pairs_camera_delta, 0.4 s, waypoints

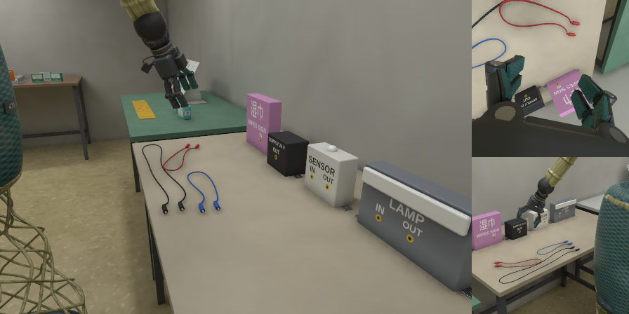R -160 -196 1001, 31 71 63, 21 -70 68, 91. Base. Camera 400, 0 -94 -35

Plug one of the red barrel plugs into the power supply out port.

position x=+0 y=+10 z=+30 rotation rx=-4.3 ry=-12.6 rz=-10.8 grip=-10 | base forward=+0 left=+0 turn_left=+0.0
